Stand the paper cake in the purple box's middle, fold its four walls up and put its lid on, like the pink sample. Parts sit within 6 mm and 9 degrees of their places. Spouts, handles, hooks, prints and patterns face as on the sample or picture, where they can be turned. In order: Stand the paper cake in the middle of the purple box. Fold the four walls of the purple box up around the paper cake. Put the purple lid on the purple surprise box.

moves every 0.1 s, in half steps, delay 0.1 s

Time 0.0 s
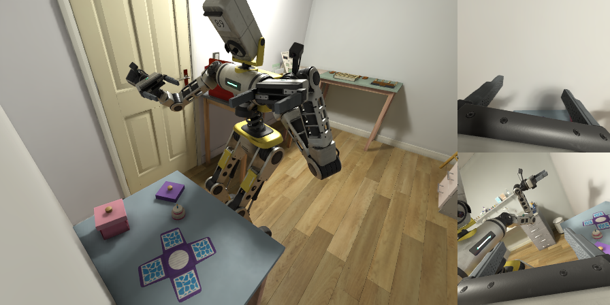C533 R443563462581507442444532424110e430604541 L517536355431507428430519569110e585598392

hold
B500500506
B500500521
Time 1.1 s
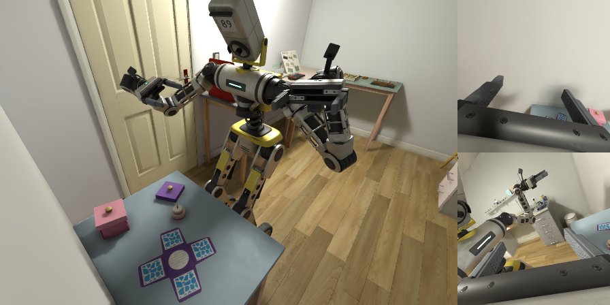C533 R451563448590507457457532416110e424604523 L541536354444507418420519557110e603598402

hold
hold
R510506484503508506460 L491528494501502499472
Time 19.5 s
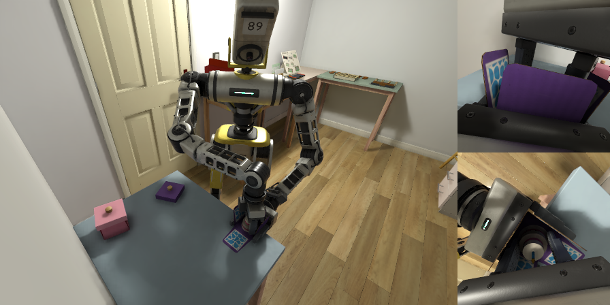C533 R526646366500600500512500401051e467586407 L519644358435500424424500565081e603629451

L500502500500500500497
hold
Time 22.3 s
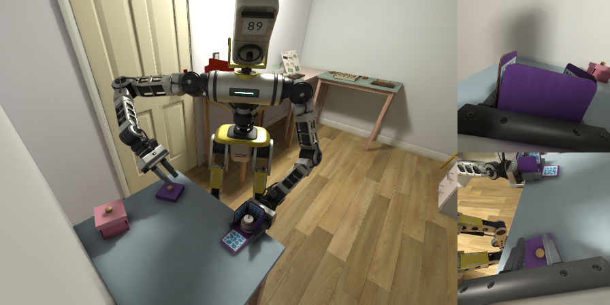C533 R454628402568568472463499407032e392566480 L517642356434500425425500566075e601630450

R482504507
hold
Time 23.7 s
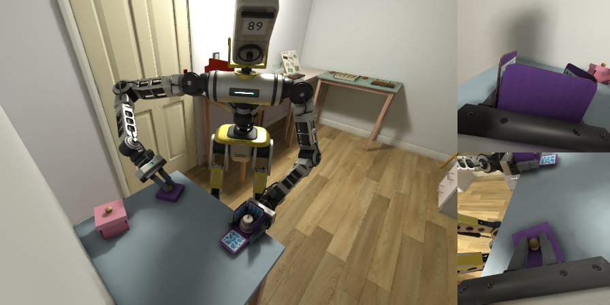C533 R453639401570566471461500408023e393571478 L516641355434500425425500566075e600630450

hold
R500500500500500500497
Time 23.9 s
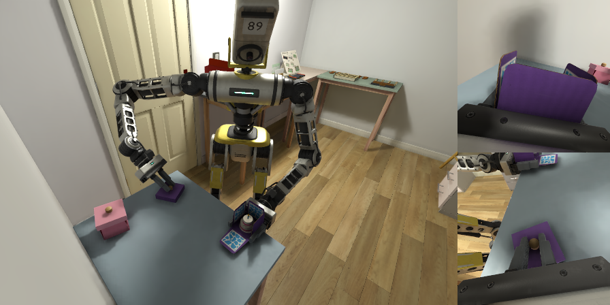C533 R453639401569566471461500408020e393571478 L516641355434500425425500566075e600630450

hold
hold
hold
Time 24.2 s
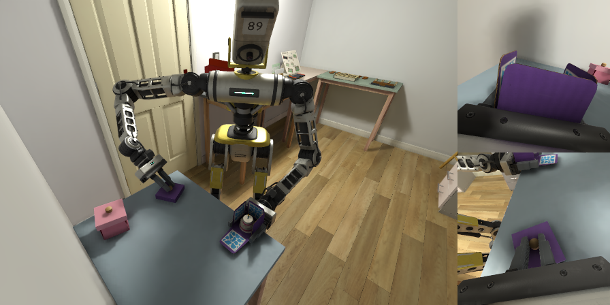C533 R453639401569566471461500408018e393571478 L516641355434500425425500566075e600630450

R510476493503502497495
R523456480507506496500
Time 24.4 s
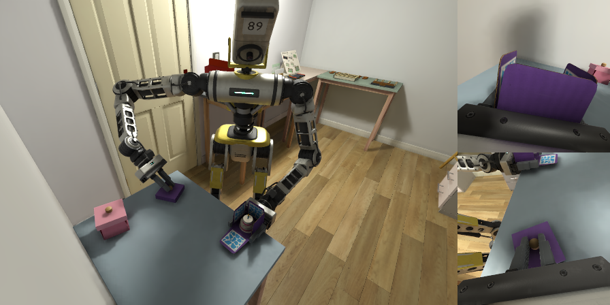C533 R453638401570566471461501408018e393571478 L516641355434500425425500566075e600630450

R549464456517512491500
R573484438527516487500
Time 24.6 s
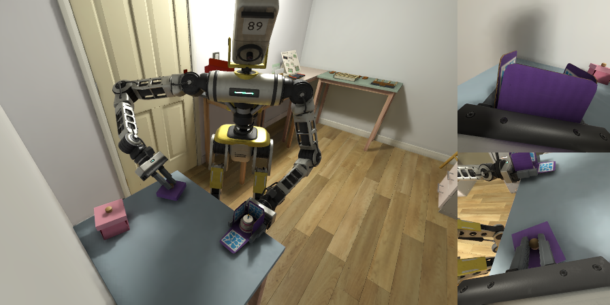C533 R456633398570565471458504409018e393571477 L516641355434500425425500566075e600630450

R585494426530518484500e528574415
R583494425530520484500
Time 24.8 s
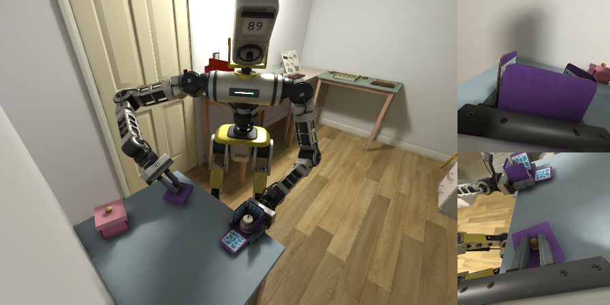C533 R465632390572564474454517413018e395579471 L516641355434500424424500566075e600630450

R580492425530520484500
R578492422530520484500
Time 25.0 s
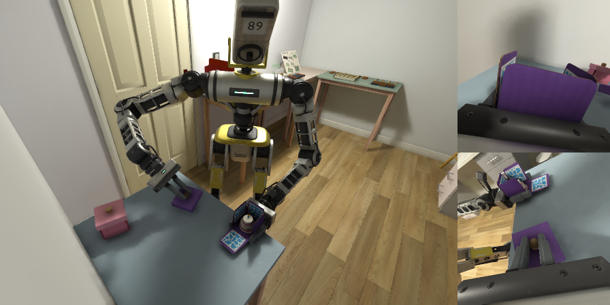C533 R474631382574563476449529419018e398586461 L516641355434500424424500566075e600630450

R573490418530520484500
R568486415530520484500
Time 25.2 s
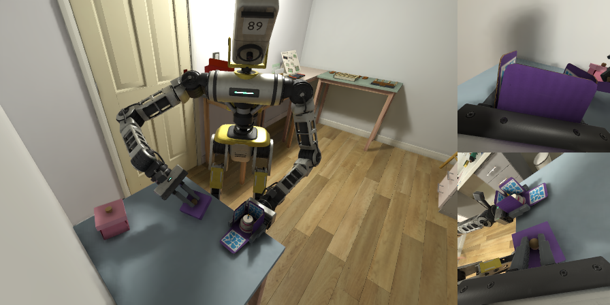C533 R482630373576561478446541427018e404591451 L516641355434500424424500566075e600630450

R562484412530518484500
R559484412530518484500
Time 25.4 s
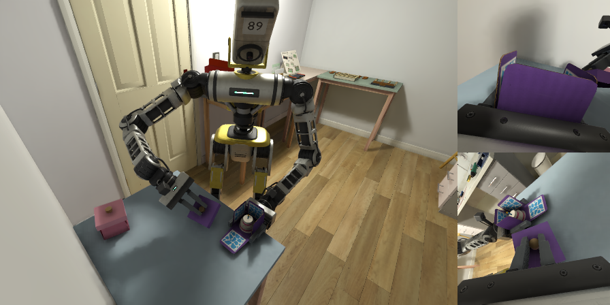C533 R489629364578559479444552436018e410594441 L516641355434500424424500566075e600630450

R559486412528520486500
R558488414527520487500
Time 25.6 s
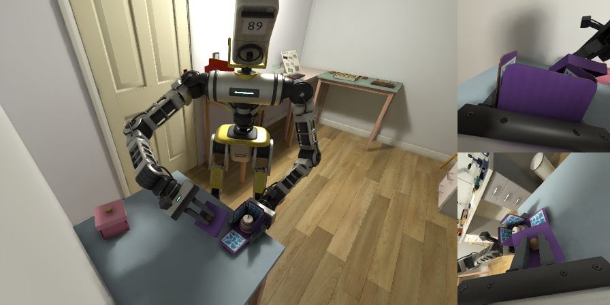C533 R496627355580557481443562446018e418595432 L516641355434500424424500566075e600630450

R552496428521514490500
R542506449511508494500
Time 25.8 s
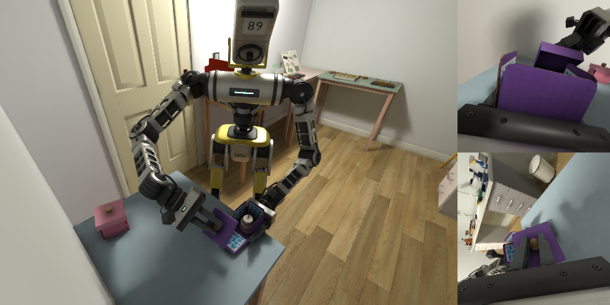C533 R502626346582555481443570456018e427595424 L516641355434500424424500566075e600630450

R523508474503504497500
R507504493
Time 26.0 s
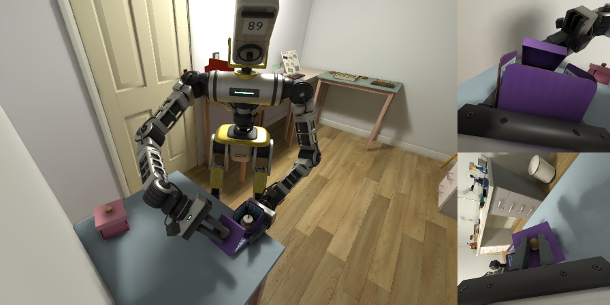C533 R506627341582554481443572460018e434594419 L516641355434500424424500566075e600630450

R499500499500502500500
R499500501
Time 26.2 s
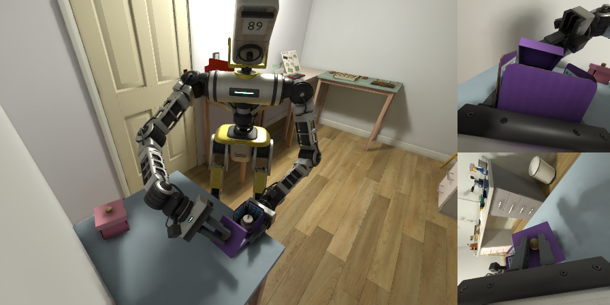C533 R507627341582554481443572460018e435594418 L516641355434500425425500566075e600630450

hold
hold
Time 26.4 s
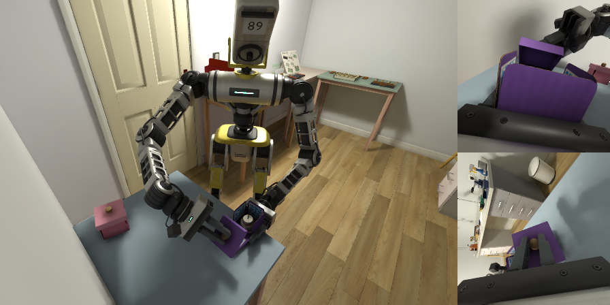C533 R507627341582554481443572460018e435594418 L516641355434500425425500566075e600630450

R501518501
R504534504501498499500
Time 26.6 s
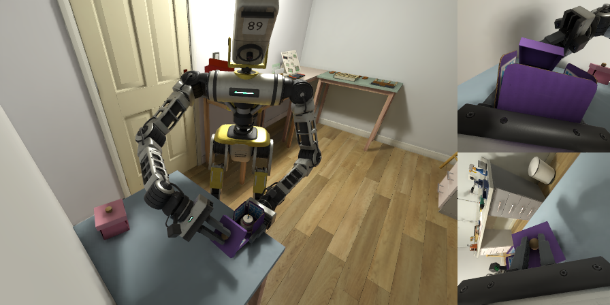C533 R506627341582554480443572460018e435594419 L516641355434500425425500566075e600630450

R513532516
R520514523
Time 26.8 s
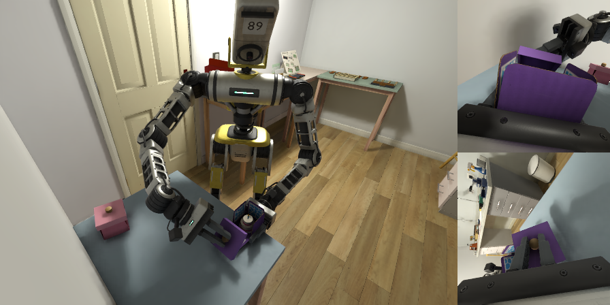C533 R507632342582554482444573460018e436596419 L516641355434500425425500566075e600630450

R518488521500498503500
R514464514499496507500
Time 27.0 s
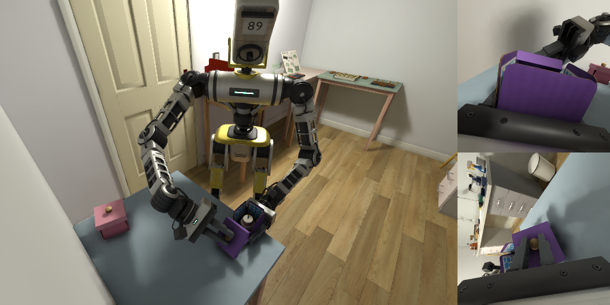C533 R510633344582554482444573460018e436597420 L516641355434500425425500566075e600630450

R518456513496490516500 L500502500
R525462514496486524500 L500504500
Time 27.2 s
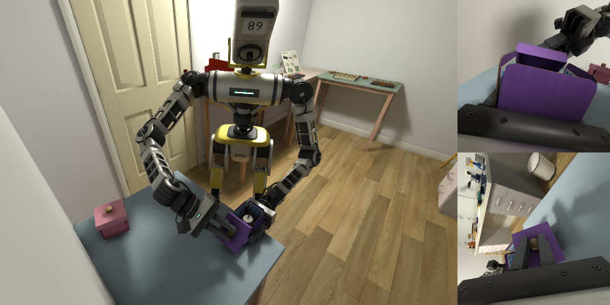C533 R511628346581557483442570459018e434595420 L516641355434500425425500566075e600630450

R528472517492486528500 L500506500
R528480523486488531500 L500508500
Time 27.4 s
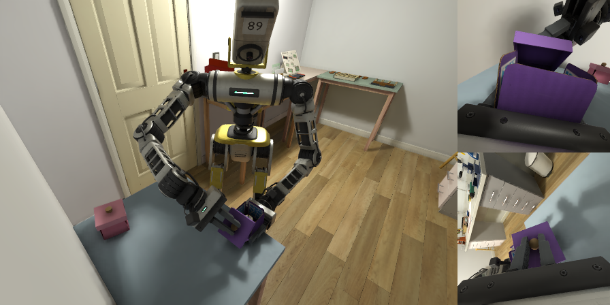C533 R515624348574566486437561452018e435589416 L516642355434500425425500566075e600630450

R526488528480494528500 L500508500
R526492531476498524500 L500506500
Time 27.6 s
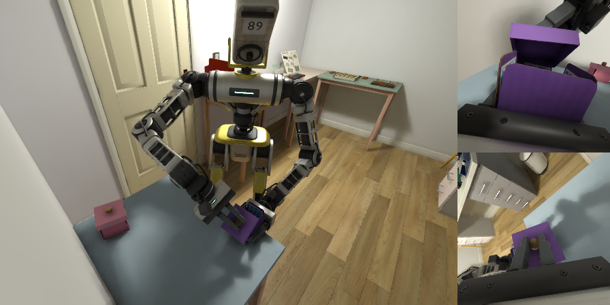C533 R517622350568571484433552447018e435587415 L516642355434500425425500566075e600630449

R524496538473500521500 L500506500
R523498542470502518500 L500506500
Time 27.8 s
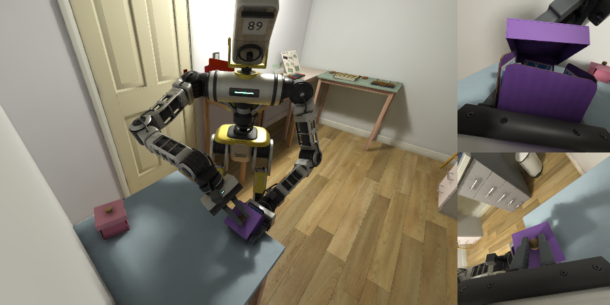C533 R520622353562575477429541443018e433584415 L516643355434500425425500566075e600630449

R518500538469506509500 L500506500
R518502532467506499500
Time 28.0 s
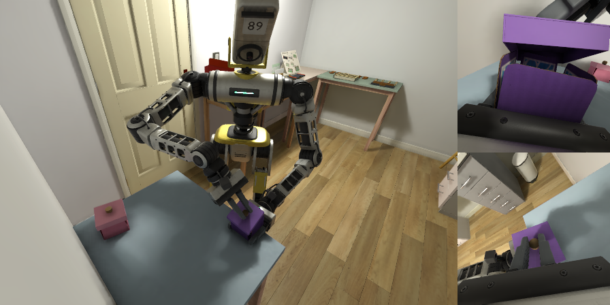C533 R522622358557576468426530440018e431583415 L516644355434500425425500566075e601630449

R517506525467504502500
R516506518467502507500
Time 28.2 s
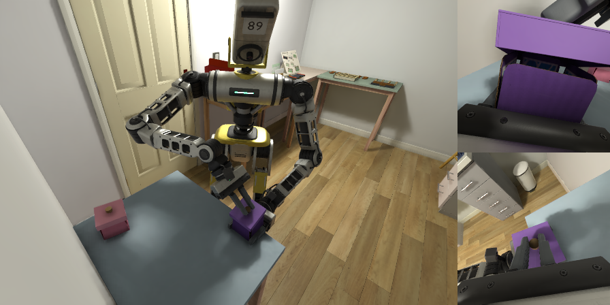C533 R524622361557571458425523438018e429584417 L516644355434500425425500566075e601629449

R510510507472502514500
R501514499477500517500e513508496
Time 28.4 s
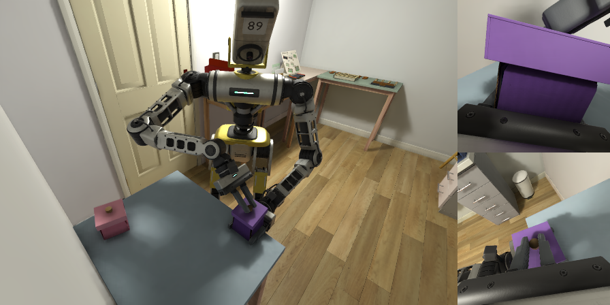C533 R525623363554567449424513436018e429587418 L516644355434500425425500566075e601630449

R499516496484500513500e507502496
R500516497
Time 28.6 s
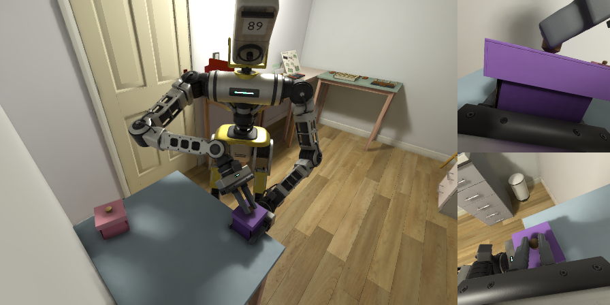C533 R525625363549566444423503436018e430588418 L516644355434500425425500566075e600630449

R499510499499500501500
R499504499
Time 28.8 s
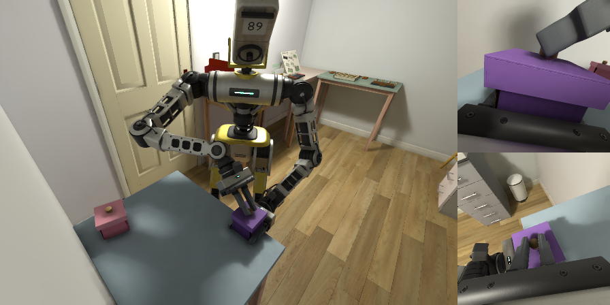C533 R525626363549566442423501436018e431589418 L516644355434500425425500566075e600630449

hold
hold
L501502499500500500519
